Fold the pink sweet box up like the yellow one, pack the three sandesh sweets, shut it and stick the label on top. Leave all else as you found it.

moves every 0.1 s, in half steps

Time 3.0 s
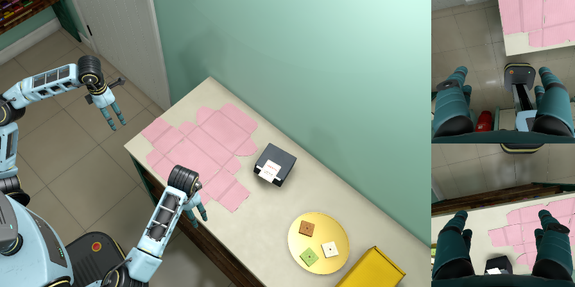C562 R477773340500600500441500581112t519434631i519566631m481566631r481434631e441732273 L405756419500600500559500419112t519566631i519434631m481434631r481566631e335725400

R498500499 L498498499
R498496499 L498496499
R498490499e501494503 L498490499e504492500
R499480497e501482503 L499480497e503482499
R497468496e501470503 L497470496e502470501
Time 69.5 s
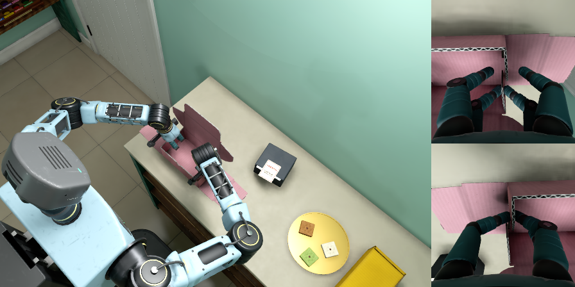C562 R494803379510599511428500570000t519506623i519520630m481554631r481446631e516737303 L458800415512598513429500570039t519533631i519478630m481494630r481507630e374746410

R497496496505500496500
R497496496
hold
hold
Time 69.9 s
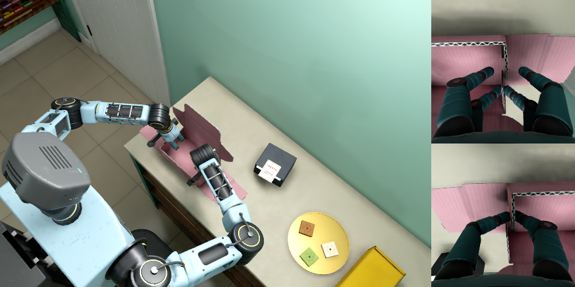C562 R494802379511599512428499569000t519506623i519520630m481554631r481446631e517737302 L458800415512598513429500570039t519533631i519478630m481494630r481507630e374746410

hold
Lt500486500i500505501
Lt500485500i500513496
Lt500483498i500513496
Lt500483496i500513495
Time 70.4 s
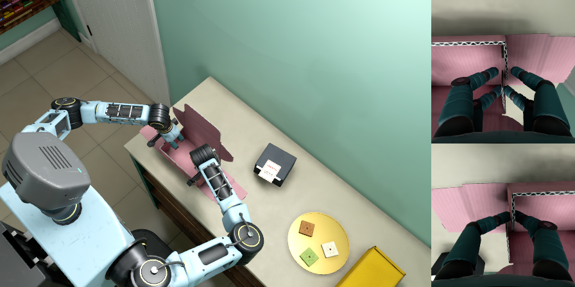C562 R494802379511599513428499569000t519506623i519520630m481554631r481446631e517737302 L458800415512598513429500570014t519518631i519487628m481494630r481507630e374746410

Lt500484496i500512495
Lt500485496i500511495
Lt499485495i500511494
Lt499484493
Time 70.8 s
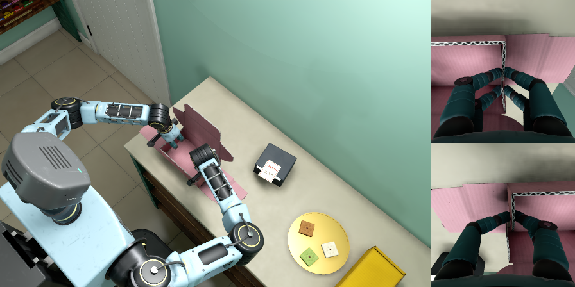C562 R494802379511599513428499569000t519506623i519520630m481554631r481446631e517737302 L458800415512598513429500570000t519506629i519492626m481494630r481507630e374746410

hold
hold
hold
Rt499499501i500488496 L498508499t500498500i500499502m500519490r500481490
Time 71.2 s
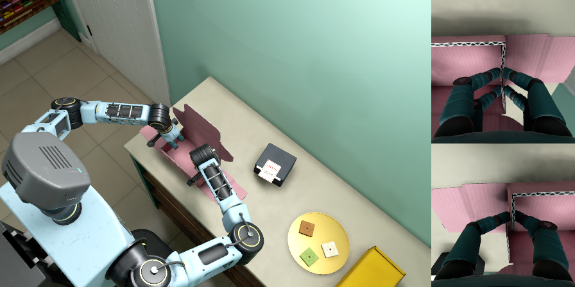C562 R494802379511599513428499569000t519506623i519519630m481554631r481446631e517737302 L457800415512598513429500570000t518504629i519490627m481494630r481507630e374746410

Rt500500501i500495499 L498510499t500497499i500504500m500511495r500490495
Rt500500499i500501500m500501500r500499500 L498514499t500489493i500517493m500522487r500478487
Rt500499499i500504500m500503500r500497500 L500516500t500483489i500527485m500530480r500470480
Rm500501500r500499500 L500516500i500525485m500530479
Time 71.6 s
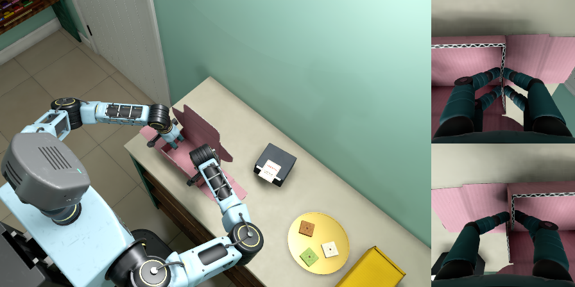C562 R494802379511599513428499570002t519503624i519522630m481556631r481444631e517737302 L458801415513598513429500571000t518503628i519490628m481494630r481507630e374746410

Ri500502500m500497500r500503500
Rm500494500r500506500 Lm500529480
Rm500491500r500509500
Rm500490500r500510500
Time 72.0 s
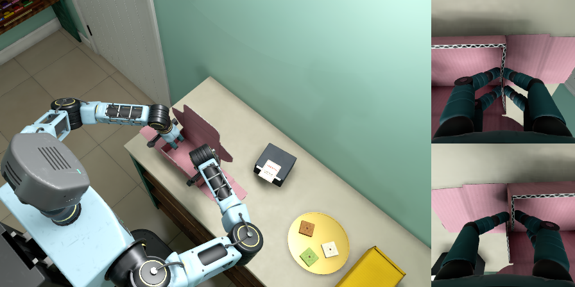C562 R494802379511599513428499570004t519503623i519523630m481549631r481451631e516737302 L458801415513598513429500570000t518503628i519490628m481494630r481507630e374746410

R500492500m500490500r500510500 L500516500
R500456500502500501500m500490500r500510500 L502516496
R500418496503498506500m500490500r500510500 L506518492
R511414483510494516500m500490500r500510500 L510520489
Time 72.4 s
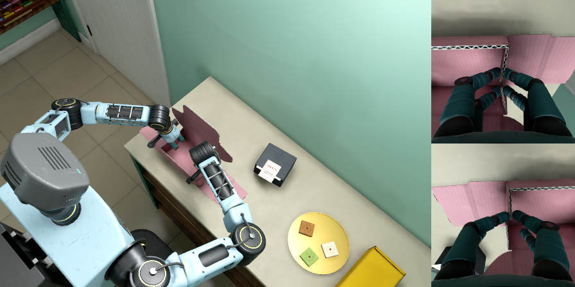C562 R494796379510599514428498569004t519503623i519523630m481539631r481461631e518735301 L458801414513598513429500570000t518503628i519490628m481494630r481507630e375746410

R523438469515492528500m500490500r500510500 L511520488
R544474455519492537500t500482505i500506501 L509520491
R557494446522494541500t500472507i500507501m500496500r500504500
R569504441524494541500t500474506
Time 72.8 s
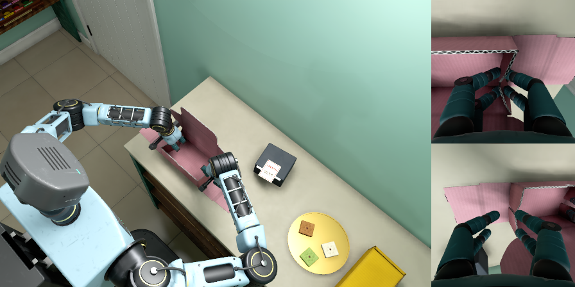C562 R500789371488596525428474564030t519482629i519528631m481530632r481470632e524733286 L459801413513598513429500570000t517503628i519490627m481494630r481507630e376747409

R572510440524496541500t500484502
R573518441524496540500t500492501
R571530442524496540500
R570556444523498539500
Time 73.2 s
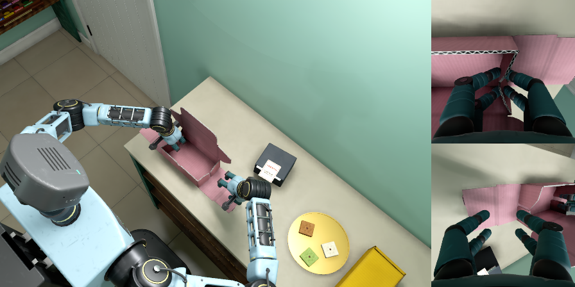C562 R512792361465586538436448557043t519471631i519529631m481530632r481470632e525733267 L459801413513598513429500570000t517503628i519491627m481494630r481507630e376747409

R562576449522498536500
R543564466515500523500
R520536483508500511500
hold
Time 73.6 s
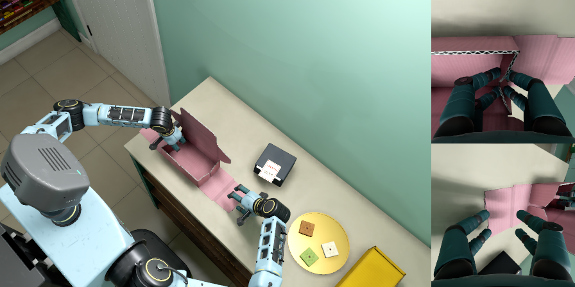C562 R519801355453576545444435552043t519470631i519529631m481530632r481470632e522737261 L459801413513598513429500570000t517503628i519491627m481494630r481507630e376747409

hold
hold
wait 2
R501500503
R500500504
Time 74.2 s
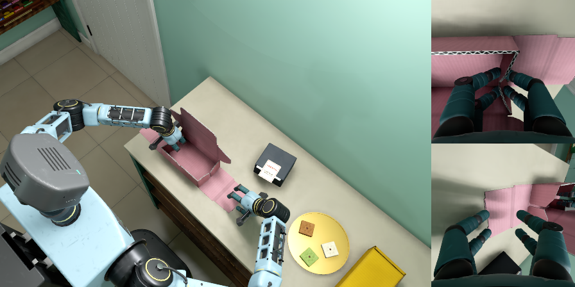C562 R519801355453577544444436552043t519470631i519529631m481530632r481470632e522737262 L459801413513598513429500570000t517503628i519491627m481494630r481507630e376747409

hold
hold
hold
R500514500 L500518500
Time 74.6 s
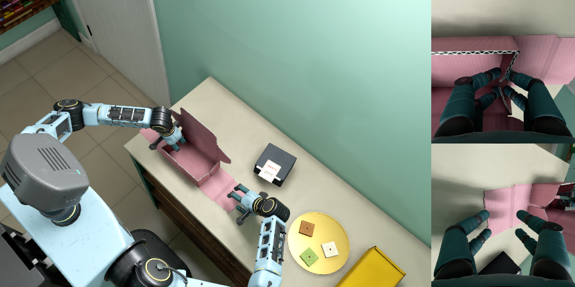C562 R519801356453577544444436552043t519470631i519529631m481530632r481470632e522737262 L459801413513598513429500570000t517503628i519491627m481494630r481507630e376747409

R500526500 L500520500
R493526505 L500522500
R485512512 L500524500
R483488516e505492507
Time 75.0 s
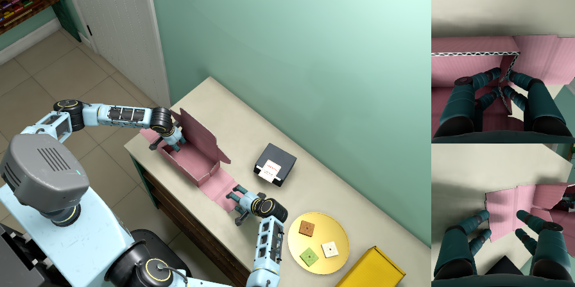C562 R517805357453577544444436552043t519470631i519529631m481530632r481470632e521739263 L459802413513598513429500570000t517503628i519491627m481494630r481507630e376747409

R485466515
R487454516
R485450517t499503500
R479454523t499502499i500498499m500498499r500502499
